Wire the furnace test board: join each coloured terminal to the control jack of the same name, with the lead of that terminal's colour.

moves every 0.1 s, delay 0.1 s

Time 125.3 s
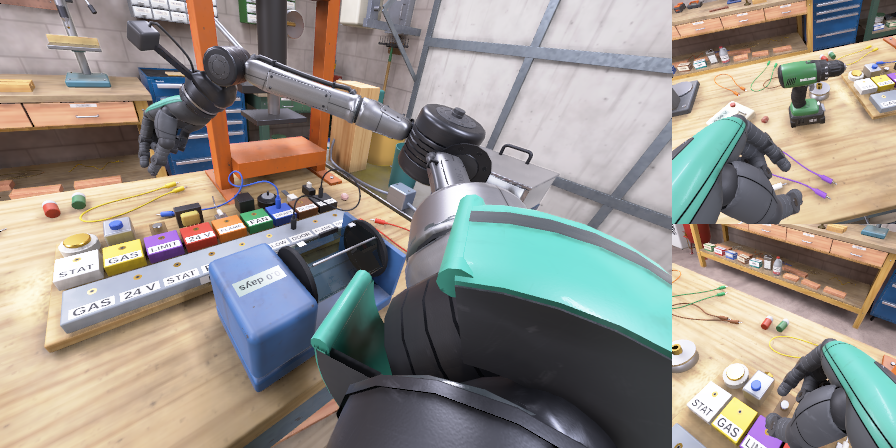C535 R425554363465586464428501570010t515529624i515565625m506544574r490540566l479539560e542527347 L383532205534588534571500429010t515471624i515435625m506457574r490460566l478461560e427547125 E438531

R492527539500518501500e490497501
R492527537500519501500
R492529536500519500500
R491531533501519500500
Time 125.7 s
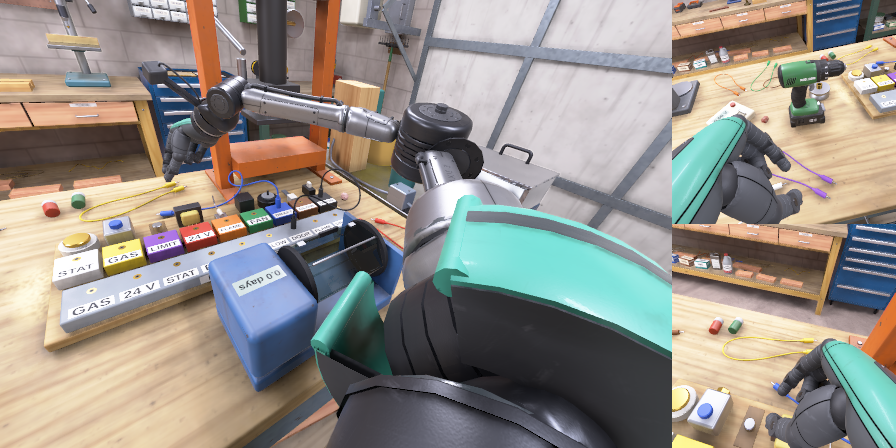C535 R421564378457586472447501585010t515529624i515565625m506544574r490540566l479539560e539526347 L383532205534588534571500429010t515471624i515435625m506457574r490460566l478461560e427547125 E438531

R492534530501519501500
R494536526500518501500
R495536522500516501500
R496530516501513501500
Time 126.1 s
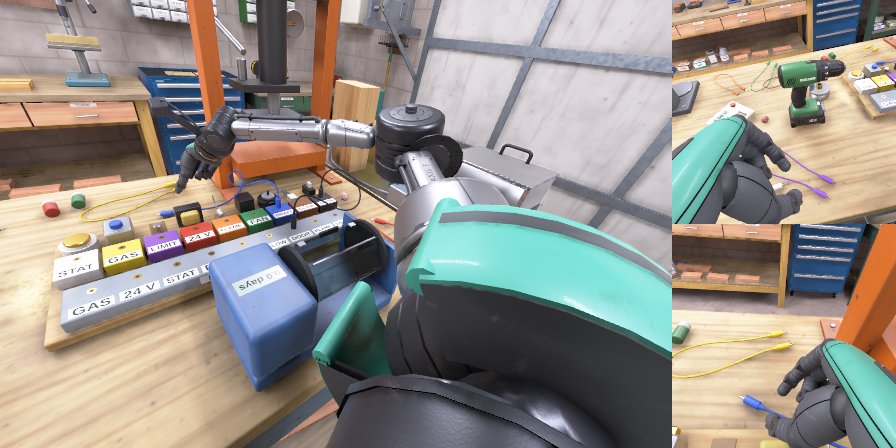C535 R418579391451585484471501596010t515529624i515565625m506544574r490540566l479539560e531527348 L383532205534588534571500429010t515471624i515435625m506457574r490460566l478461560e427547125 E438531

R496521510501510501500
R498510505e491499500
R500503501500502500500
hold
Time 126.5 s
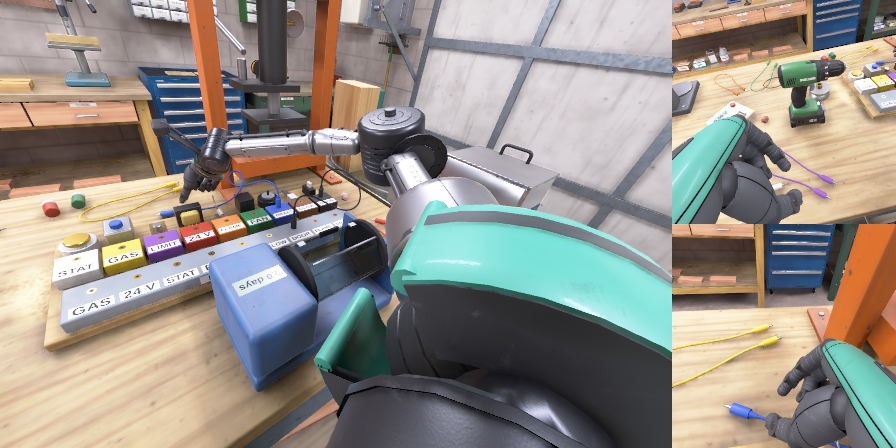C535 R417587395448585491482500598010t515529624i515565625m506544574r490540566l479539560e526529348 L383532205534588534571500429010t515471624i515435625m506457574r490460566l478461560e427547125 E438531

hold
R490499497501501498500
R480499494502502497500
R475503493503503497500
